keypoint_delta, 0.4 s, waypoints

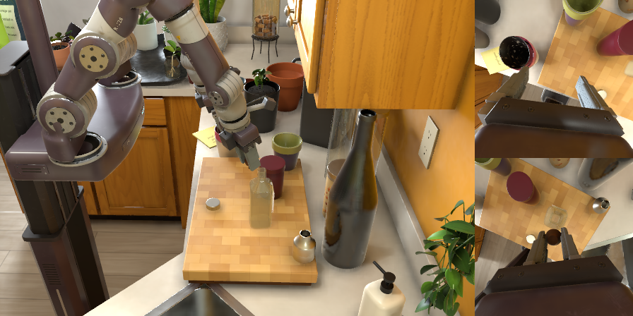R 26 622 899, 25 95 17, 56 0 -83, 29. L -49 667 1181, 30 94 16, 17 11 -98, 94. Camera 898, 0 56 83, 100 1 0

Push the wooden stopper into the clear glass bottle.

R528508513517500476485500524 L501500500500501495498500504
